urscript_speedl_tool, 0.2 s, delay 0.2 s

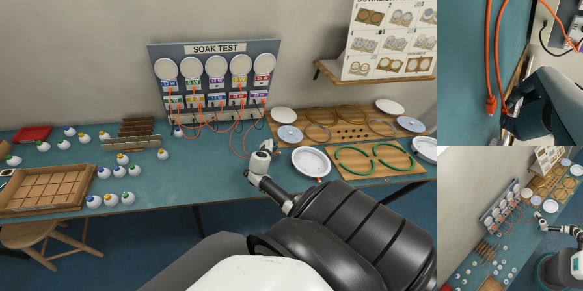R 279 690 534, 80 56 21, -25 -1 97, 0, tips 14 36 124, 17 59 126, 6 44 69, -10 40 62, -21 40 55. Base. Head -36 50. Camera 717, 0 77 64, 100 0 0

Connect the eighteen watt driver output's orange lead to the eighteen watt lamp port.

speedl(in_tool([-0.136, 0.086, -0.158, -0.38, -0.03, -0.36]), a=5)
rq_move(255)
set_thumb([0.004, -0.006, 0.005])
set_index([0.000, 0.010, 0.004])
set_middle([0.000, 0.000, -0.009])
set_ring([0.000, 0.004, -0.007])
set_little([-0.002, 0.004, -0.006])
set_base([0.000, 0.000, 0.00])
set_head([0.00, 0.00])
